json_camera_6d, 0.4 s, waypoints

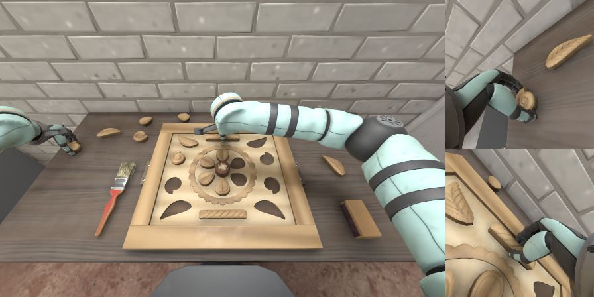R 1 -44 558, 0 62 79, -4 -79 62, 16, tips 13 24 105, 17 53 105, 4 53 105. L -520 -11 556, 0 62 78, 48 69 -55, 54, tips 13 -4 105, 17 -72 106, 3 -70 106. Base. Head 0 40. Camera 452, 0 -62 -79
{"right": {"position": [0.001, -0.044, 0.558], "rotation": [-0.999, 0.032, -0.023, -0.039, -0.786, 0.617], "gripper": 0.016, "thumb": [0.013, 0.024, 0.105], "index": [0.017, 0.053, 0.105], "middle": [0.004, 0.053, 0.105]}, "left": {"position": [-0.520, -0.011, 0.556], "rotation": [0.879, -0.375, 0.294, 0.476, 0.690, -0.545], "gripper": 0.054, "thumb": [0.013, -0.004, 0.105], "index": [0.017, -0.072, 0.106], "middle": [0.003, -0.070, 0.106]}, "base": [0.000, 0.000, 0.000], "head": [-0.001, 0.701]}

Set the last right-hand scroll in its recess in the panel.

{"right": {"position": [0.001, -0.041, 0.562], "rotation": [-0.999, 0.031, -0.026, -0.041, -0.787, 0.615], "gripper": 0.001, "thumb": [0.014, 0.035, 0.102], "index": [0.017, 0.046, 0.103], "middle": [0.004, 0.049, 0.104]}, "left": {"position": [-0.520, -0.010, 0.558], "rotation": [0.879, -0.374, 0.295, 0.476, 0.690, -0.545], "gripper": 0.044, "thumb": [0.013, -0.008, 0.105], "index": [0.017, -0.065, 0.106], "middle": [0.003, -0.061, 0.106]}, "base": [0.000, 0.000, 0.000], "head": [-0.001, 0.701]}
